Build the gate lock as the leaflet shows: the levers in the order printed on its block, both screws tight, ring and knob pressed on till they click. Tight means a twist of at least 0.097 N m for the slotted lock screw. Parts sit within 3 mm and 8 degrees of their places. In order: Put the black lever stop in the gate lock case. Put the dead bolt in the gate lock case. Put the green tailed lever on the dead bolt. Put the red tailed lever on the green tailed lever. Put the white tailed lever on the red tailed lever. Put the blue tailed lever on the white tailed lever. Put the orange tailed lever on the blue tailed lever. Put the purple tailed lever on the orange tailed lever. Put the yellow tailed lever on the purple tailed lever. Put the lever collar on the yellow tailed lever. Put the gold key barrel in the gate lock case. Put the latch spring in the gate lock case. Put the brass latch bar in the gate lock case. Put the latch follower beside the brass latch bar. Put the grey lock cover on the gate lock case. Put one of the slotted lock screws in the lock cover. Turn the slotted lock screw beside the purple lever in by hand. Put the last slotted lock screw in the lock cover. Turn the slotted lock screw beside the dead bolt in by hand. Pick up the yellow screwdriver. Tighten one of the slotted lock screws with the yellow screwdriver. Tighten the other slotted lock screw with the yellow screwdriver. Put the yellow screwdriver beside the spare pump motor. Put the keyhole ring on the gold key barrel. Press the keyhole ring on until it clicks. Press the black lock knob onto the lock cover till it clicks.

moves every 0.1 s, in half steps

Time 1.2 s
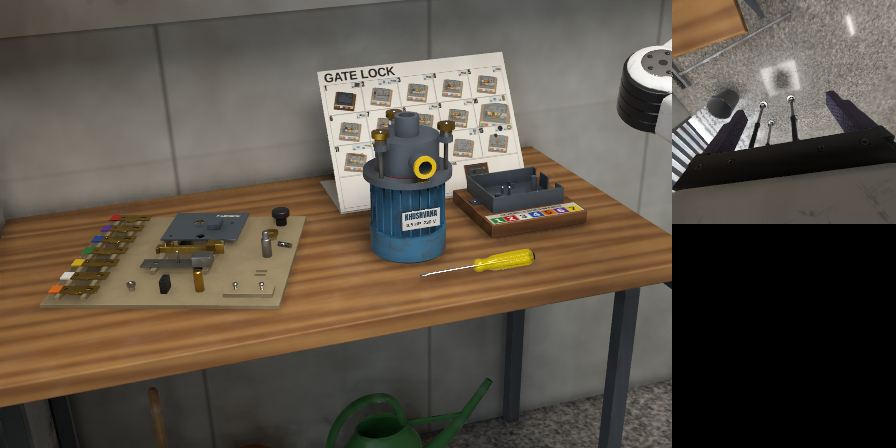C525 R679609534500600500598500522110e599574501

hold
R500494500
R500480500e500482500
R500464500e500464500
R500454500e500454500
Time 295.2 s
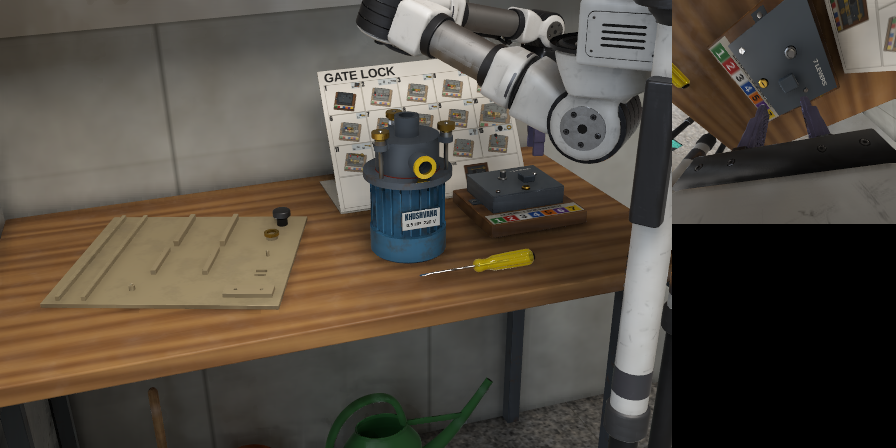C525 R589635616500600500504500600045e517556566

R452500483500492500500 B496494483
R450500483500492500500 B495493482
R450500481500492500500 B495493482
R448500482500492502500 B495493481
R445500480500492502500 B495493480
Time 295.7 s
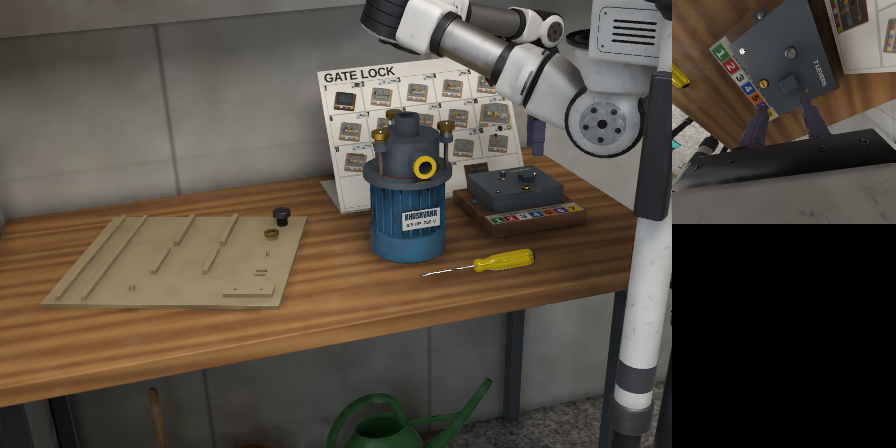C525 R588635616500600500503499600045e519555563

R443502478500492500500 B495492480
R443502478500492500500 B495492479
R441500478498492500500 B495492478
R437500479498492500500 B495492478
R437500477500490500500 B494491478
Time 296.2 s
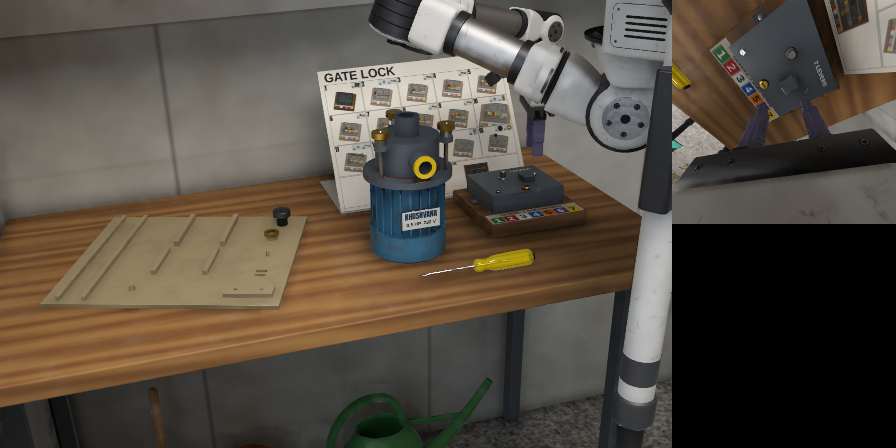C525 R588635616500600500504500600045e522555559

R437500477500490500500 B494491477
R437500477500490500500 B494491476
R435500475500490500500 B494491476
R433500475500490502500 B494491476
R431500476500490502500 B494491476
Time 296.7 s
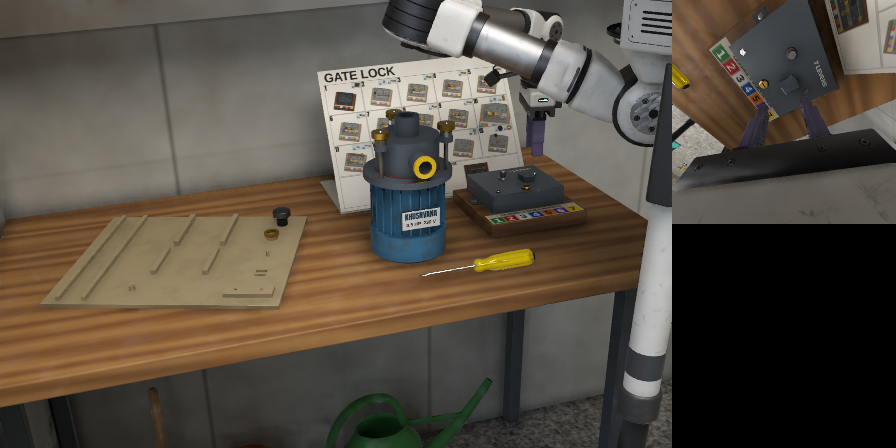C525 R588635616500600501503499600045e527555553

R431500476500490500500 B494491475
R431500474498490500500 B494491475
R431500474498490500500 B494491475
R431500476500490500500 B493490475
R431500474500490500500 B493490474
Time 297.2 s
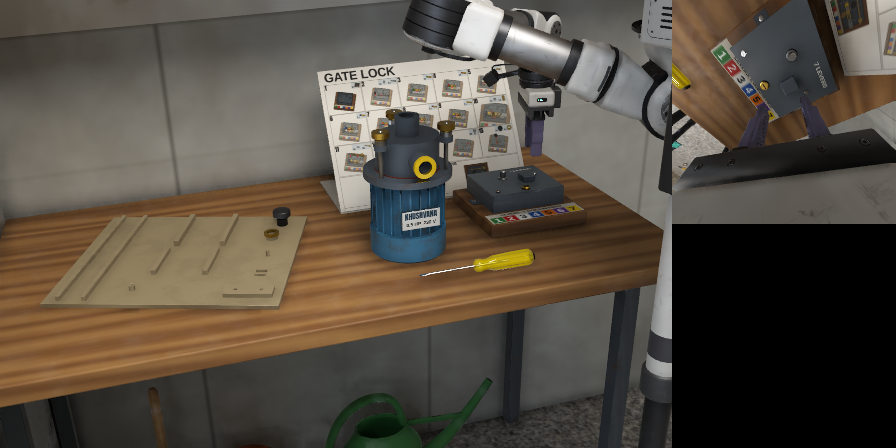C525 R588635616501600500503500600045e535556546

R431500474500490502500 B494490474
R429500474500490502500 B494491474
R429500474500490500500 B494491475
R431500474500490500500 B493490475
R431500476500490500500 B493490475
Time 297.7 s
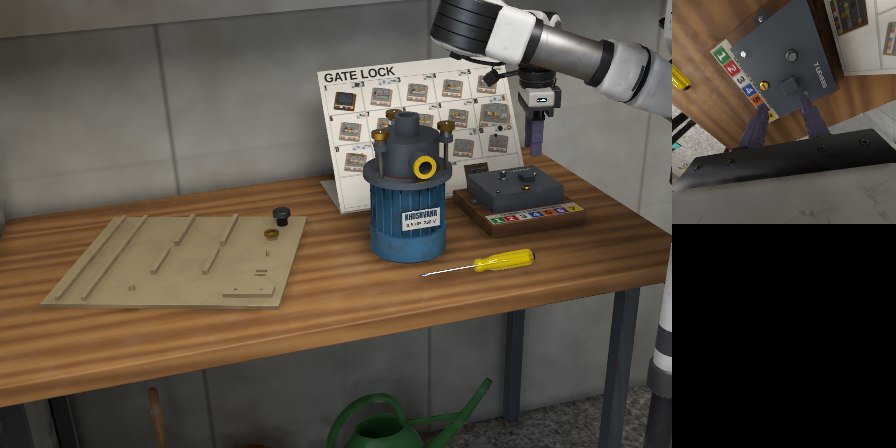C525 R588635616500600501504499600045e544557539

R431500476498490500500 B494490474
R431500474498488500500 B494491474
R431500476500488502500e502498445 B494491475
R433500475500490502500e502496443 B494491476
R433500475500492500500e502500447 B494491476
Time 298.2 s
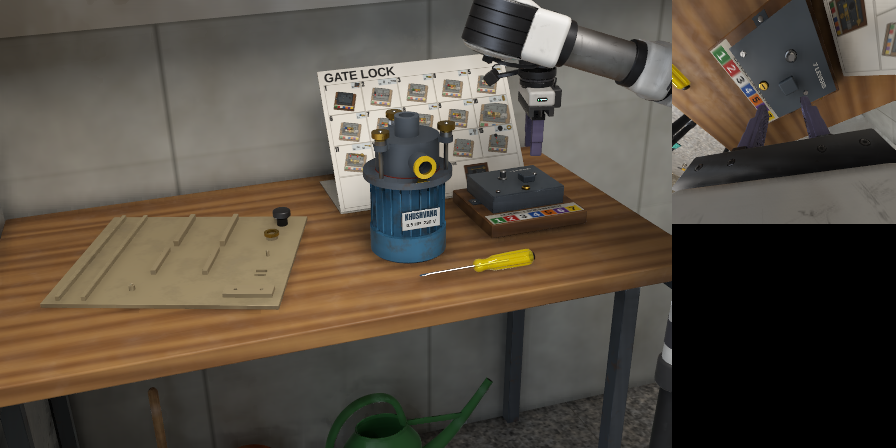C525 R588635616500600500503500600045e555557535

R433502475500490500500 B494491476
R435500475500490500500 B494491476
R437498477500490500500 B494491477
R437500477500490502500 B494491477
R439500477500492502500 B494492477
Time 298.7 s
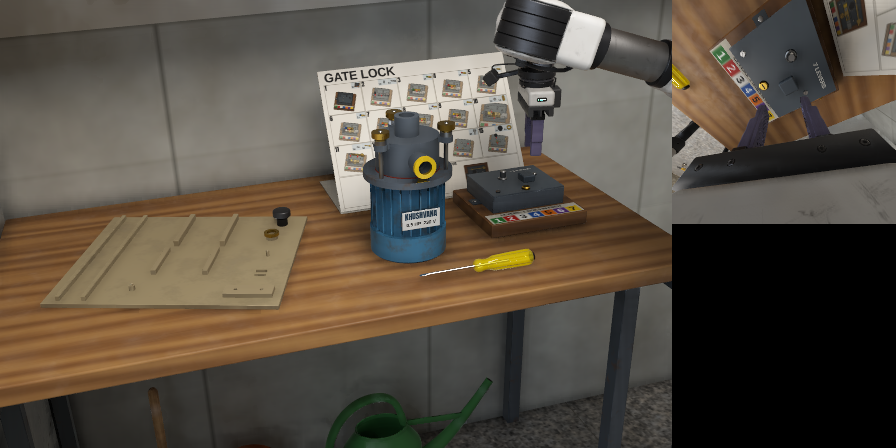C525 R588635616500600500503500600045e566559531

R439500479500492500500 B495492478
R441500478500492500500 B495492479
R443500478500492500500 B495492479
R445500480500492500500 B495492480
R445500480500492500500 B495493481
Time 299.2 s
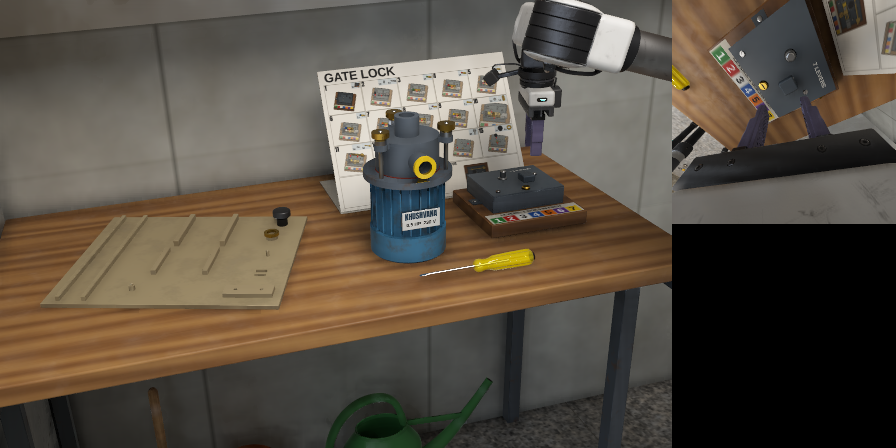C525 R588635616500600501504499600045e575560528

R448500482498492502500 B495493481
R450500481500492502500 B495493481
R454500483500492500500 B496493482
R454500483500492500500 B496494484
R456500485500494500500 B496494485
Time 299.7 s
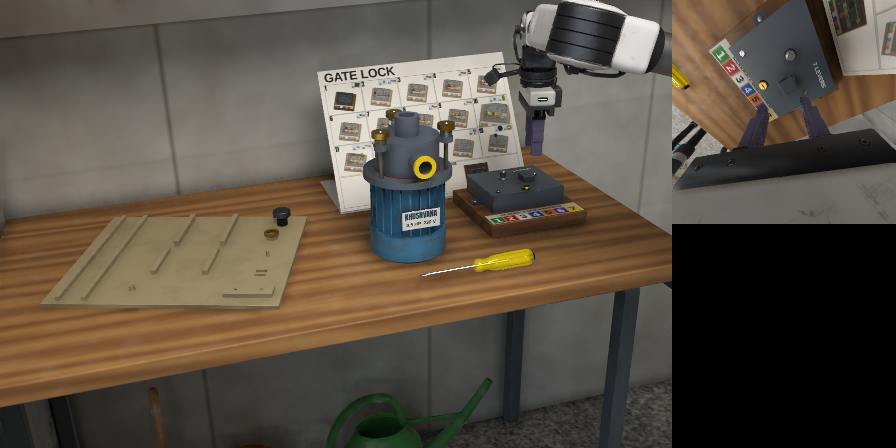C525 R588635616500600500503500600045e583561528

R458500485500494500500 B496494485
R462500484500494500500 B497495485
R464500488 B497495486
R464500488500496500500 B497495488
R466500488500494500500 B497496489
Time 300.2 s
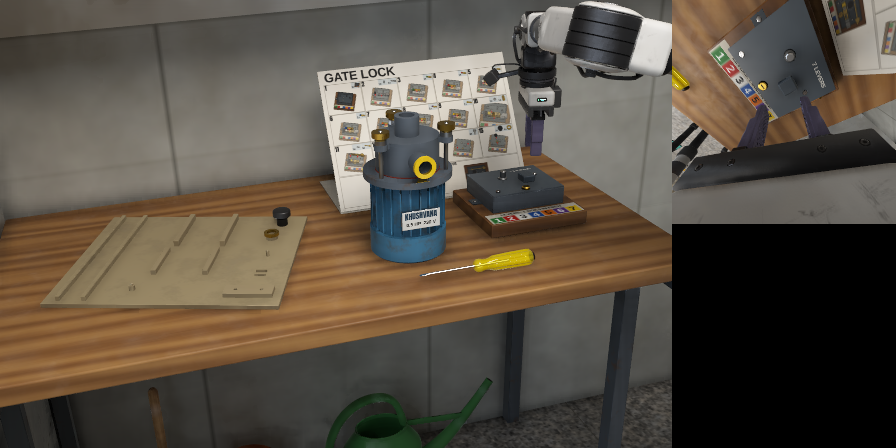C525 R588635616500600500504500600045e589562527

R471500489 B497496489
R473500491500496502500 B497496490
R477500493500496502500 B498497491
R479500492500496500500 B498497492
R479502494 B498497493
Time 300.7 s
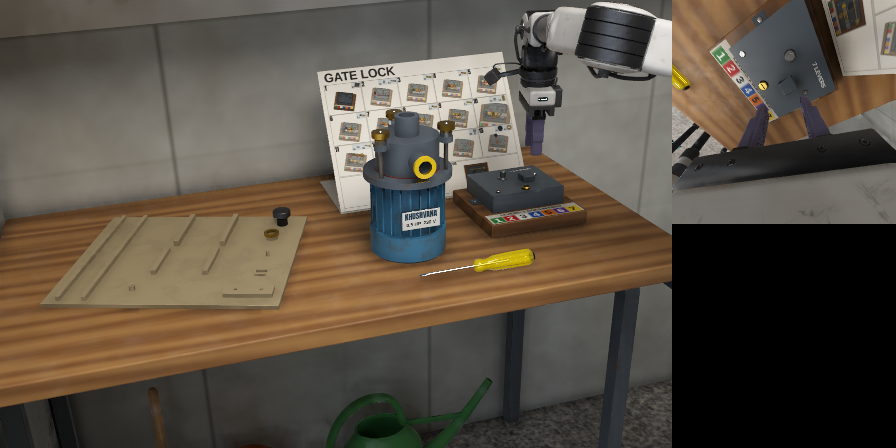C525 R588635616500600500503500600045e592563527

R483500494500498500500 B499498494
R487498495 B499498495
R490500497500498500500 B499499496
R494500497 B499499497
R494500497
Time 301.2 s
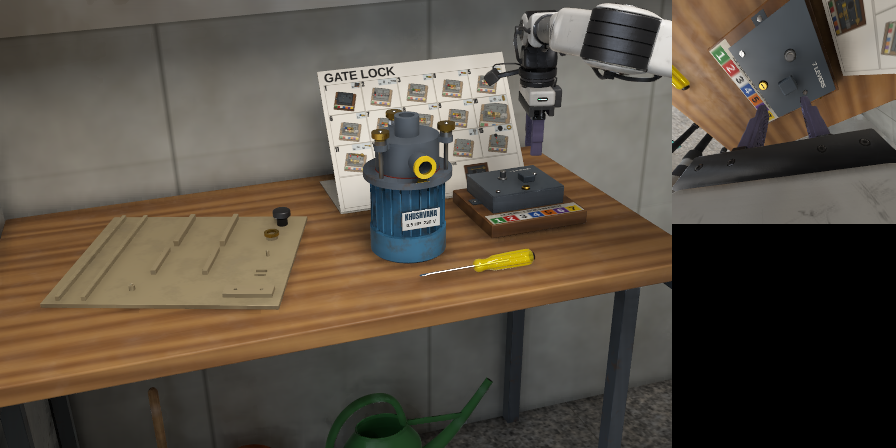C525 R588635616500600500504500600045e594563527

hold
hold
hold
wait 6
B500496505
B500491513
